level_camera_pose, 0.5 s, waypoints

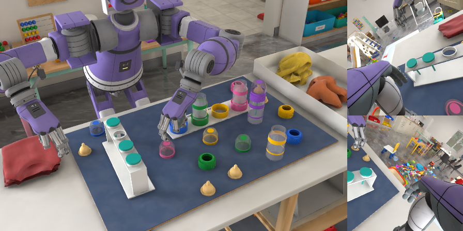R -351 615 731, 0 100 0, 74 0 -67, 64, tips 15 7 124, 24 87 125, 7 87 125, -10 40 67. L -23 668 850, 0 100 1, 67 -1 74, 68, tips 15 -5 125, 24 -88 125, 7 -89 125, -10 -41 66. Base. Camera 841, -2 58 81, 100 4 0
R412654433500600500574500433064t500500500i500500500m500500500r500500500 L494667462500600501567499574068t500500500i500500500m500500500r500500500 B500500500

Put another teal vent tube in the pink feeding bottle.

L463672445500600500584500555068
